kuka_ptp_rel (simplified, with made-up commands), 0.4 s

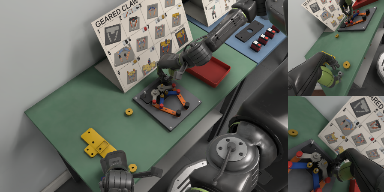R joints 78 32 -106 115 32 -71 89, 447 -55 39, 1 0 -100, 98 18 1, 6, tips 15 35 124, 24 55 125, 6 57 125, -10 43 56, -22 42 51. L joints 72 101 -110 134 52 -25 19, 286 320 40, -1 -1 -100, -87 50 1, 24, tips 15 -27 124, 24 -66 126, 6 -67 125, -10 -40 66, -22 -39 60. Torso joints 380. Base. Camera 16 492 915, 40 -40 -82, -70 -71 0

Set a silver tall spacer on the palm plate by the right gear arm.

R: GRIP(5.0)
R: SET_thumb({thumb_x -2.4, thumb_y -16.0, thumb_z 5.0})
R: SET_index({index_x 2.9, index_y 9.2, index_z 3.0})
R: SET_middle({middle_x 0.2, middle_y 7.3, middle_z 3.1})
L: GRIP(24.2)
